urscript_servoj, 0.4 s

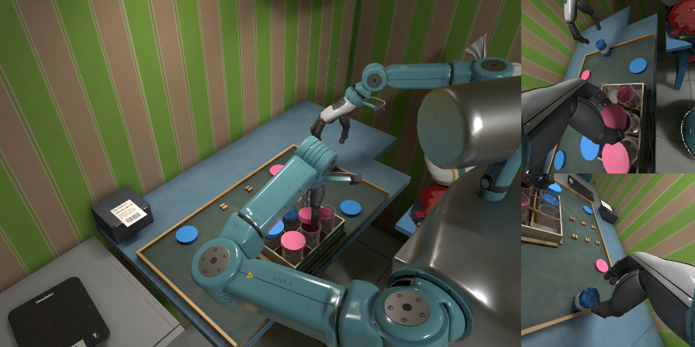R joints 114 62 -108 94 107 -48 -19, 560 -292 135, 0 0 -100, 70 71 0, 51, tips 15 13 125, 21 80 126, 4 80 125. L joints 85 18 -70 115 66 -92 45, 413 -7 137, -16 16 -97, -69 69 22, 51, tips 15 -14 124, 21 -79 125, 4 -80 125. Torso joints 258. Base. Camera 35 558 824, 53 -55 -64, -73 -68 -2
servoj([1.9844, 1.0776, -1.8917, 1.6415, 1.8759, -0.8396, -0.3377]) # right
rq_move(118) # right
set_thumb([0.015, 0.013, 0.125]) # right
set_index([0.021, 0.080, 0.126]) # right
set_middle([0.004, 0.080, 0.125]) # right
servoj([1.4876, 0.3208, -1.2274, 2.0058, 1.1489, -1.6128, 0.7784]) # left
rq_move(119) # left
set_thumb([0.015, -0.014, 0.124]) # left
set_index([0.021, -0.079, 0.125]) # left
set_middle([0.004, -0.080, 0.125]) # left
set_torso([0.258])
set_base([0.000, 0.000, 0.0000])

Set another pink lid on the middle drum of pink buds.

servoj([1.9768, 1.0774, -1.8929, 1.6418, 1.8722, -0.8319, -0.3385]) # right
set_thumb([0.015, 0.014, 0.125]) # right
servoj([1.4755, 0.3250, -1.2343, 2.0074, 1.1369, -1.6027, 0.7757]) # left
rq_move(158) # left
set_thumb([0.016, -0.027, 0.123]) # left
set_index([0.020, -0.071, 0.124]) # left
set_middle([0.004, -0.075, 0.124]) # left
set_base([0.000, 0.000, -0.0001])
